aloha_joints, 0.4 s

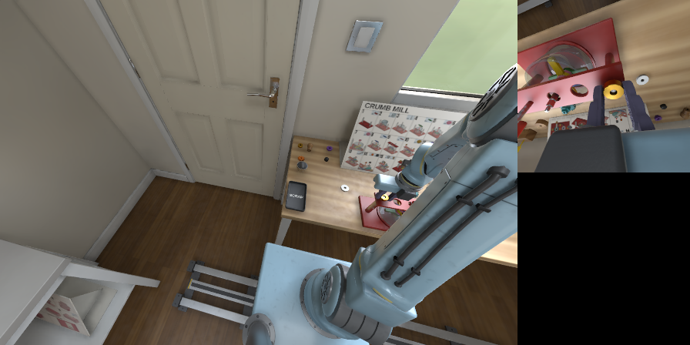R joints 10 18 -20 128 0 41 135, 391 -168 133, 0 0 -100, 5 100 0, 26. Torso joints 461. Base. Camera 12 202 660, 58 14 -80, 23 -97 0
[0.181, 0.309, -0.341, 2.241, -0.006, 0.710, 2.358, 0.35, 0.461, 0.000, 0.000, 0.000]

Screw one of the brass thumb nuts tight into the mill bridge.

[0.078, 0.310, -0.467, 2.262, 0.058, 0.705, 2.747, 0.00, 0.461, 0.000, 0.000, 0.000]
